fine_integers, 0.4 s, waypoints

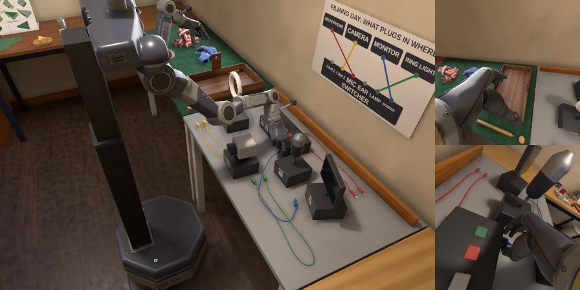R 596 -250 56, 13 -4 -99, -19 -98 2, 27, tips 11 27 123, 22 68 125, 3 70 125, -10 43 58, -22 40 53. L 441 331 360, 24 -35 -91, -82 -57 0, 96, tips 15 12 123, 21 -106 124, 4 -106 125, -13 -107 122, -28 -104 102. Base. Camera -93 -1088 1011, 30 68 -67, 91 -41 -1
59615,-25011,5643,30912,-2976,2070,2691,1081,2671,12322,2233,6769,12473,287,6954,12481,-988,4259,5767,-2185,4046,5293,44103,33127,36041,25591,-13380,5696,9600,1505,1199,12309,2111,-10567,12423,397,-10620,12530,-1254,-10690,12154,-2813,-10437,10222,0,0,0

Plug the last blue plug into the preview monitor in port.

58614,-25056,9760,30911,-2971,2061,2853,1425,2486,12427,2349,6829,12572,546,6890,12488,-991,4073,6364,-2079,3915,5774,44056,33122,36056,25597,-13380,5691,9600,1501,1195,12310,2112,-10562,12425,396,-10616,12531,-1257,-10691,12153,-2815,-10435,10223,-7,-2,-1
